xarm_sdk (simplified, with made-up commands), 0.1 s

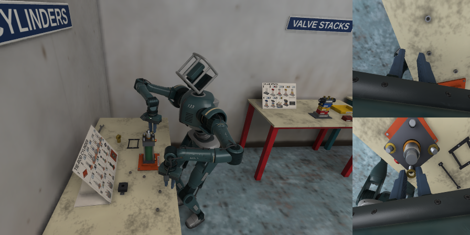R 365 -4 248, -1 0 -100, 61 -79 -1, 19. L 429 381 153, -1 0 -100, 61 -79 0, 25. Base. Camera 786 1029 967, -44 -76 -48, -88 47 5
right.set_servo_cartesian([364.7, -4.3, 247.9, -179.5, 0.2, 37.8])
right.set_gripper_position(145)
left.set_servo_cartesian([429.2, 381.3, 152.8, -179.8, 0.4, 37.7])
left.set_gripper_position(194)
base.move(0.0, 0.0, 0.0)

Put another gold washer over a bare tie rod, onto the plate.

right.set_servo_cartesian([364.2, -3.8, 246.9, -179.4, 0.2, 37.8])
right.set_gripper_position(126)
left.set_servo_cartesian([429.2, 381.2, 152.9, -179.8, 0.4, 37.7])
